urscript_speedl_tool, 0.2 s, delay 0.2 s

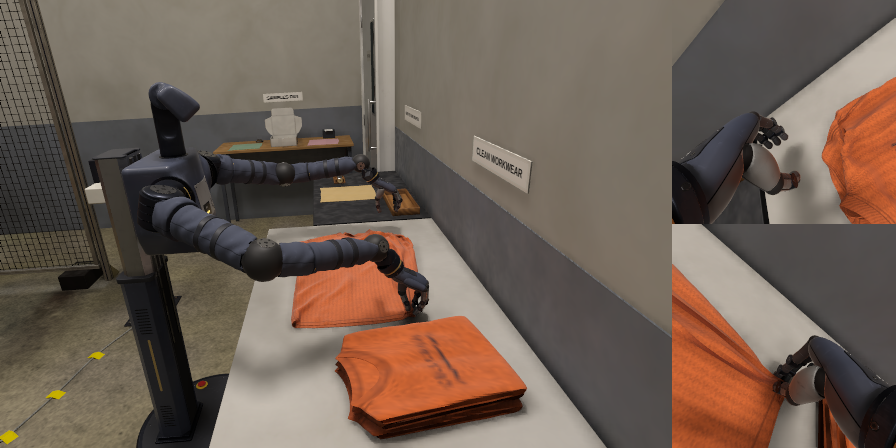R 182 648 1017, 0 100 0, 100 0 6, 1, tips 15 34 125, 22 50 126, 5 51 126, -12 47 122, -28 49 109. L 184 570 1632, 0 100 0, -100 0 -5, 51, tips 15 -14 124, 21 -80 126, 4 -80 125, -13 -81 121, -28 -81 109. Base. Camera 1499, -2 36 93, 100 5 0

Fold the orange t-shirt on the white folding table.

speedl(in_tool([0.000, 0.000, 0.000, 0.00, 0.00, 0.00]), a=5) # right
rq_move(255) # right
set_thumb([0.000, 0.000, 0.000]) # right
set_index([0.000, 0.000, 0.000]) # right
set_middle([0.000, 0.000, 0.000]) # right
set_ring([0.000, 0.000, 0.000]) # right
set_little([0.000, 0.000, 0.000]) # right
speedl(in_tool([0.066, -0.001, 0.069, 0.00, 0.00, 0.00]), a=5) # left
rq_move(147) # left
set_thumb([0.005, -0.012, -0.002]) # left
set_index([0.000, 0.008, 0.000]) # left
set_middle([0.000, 0.007, 0.000]) # left
set_ring([0.000, 0.000, 0.000]) # left
set_little([0.000, 0.000, 0.000]) # left
set_base([0.000, 0.000, 0.00])
